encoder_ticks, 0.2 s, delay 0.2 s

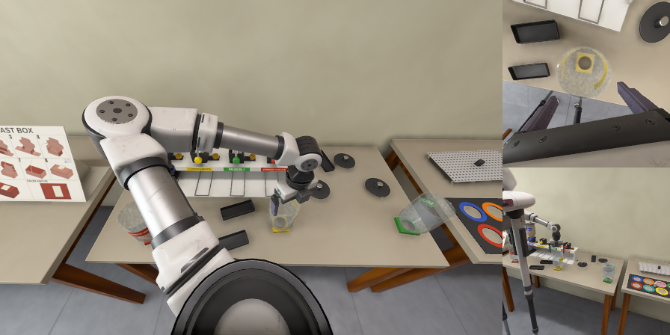R joints -45 108 98 134 82 72 -113, 562 -122 201, 0 0 -100, 45 -89 0, 110. Torso joints 663. Base. Head 1 49. Camera 248 1 732, 66 1 -75, 1 -100 0
1533,3278,3161,3576,2979,2866,762,110,663,0,0,2048,2054,2601

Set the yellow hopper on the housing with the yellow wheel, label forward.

1553,3248,3228,3557,3041,2839,750,110,663,0,0,2048,2055,2601
